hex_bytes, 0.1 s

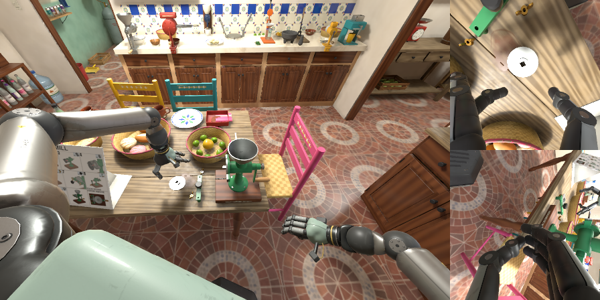R 241 695 234, -68 64 37, -55 -77 32, 0, tips 0 -8 144, 23 2 146, 0 6 147, -23 2 146. L -269 678 495, -4 100 3, -69 0 -72, 68, tips 0 50 145, 23 -98 133, 0 -35 136, -23 -102 129. Base. Camera 783, 0 73 68, 100 0 0

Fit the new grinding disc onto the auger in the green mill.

800800800800800800FFF80080080080080080080080080080080080084A7F48997FD8257FE9218007D57CD8008008008007E17FB800800800800800800
